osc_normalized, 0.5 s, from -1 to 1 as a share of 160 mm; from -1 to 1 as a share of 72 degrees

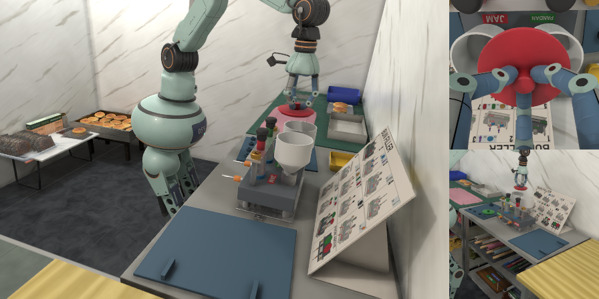R 516 -271 307, 0 0 -100, 51 86 0, 17, tips 0 -16 146, 14 8 146, -15 8 146. Base. Camera 605 -1171 543, -29 86 -41, 94 34 5

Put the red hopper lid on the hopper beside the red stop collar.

[0.102, -0.410, -0.098, 0.000, -0.002, 0.007, 0.97, 0.000, 0.000, 0.000, 0.006, -0.003, 0.002, 0.000, 0.000, 0.000, 0.000, 0.000, 0.000]
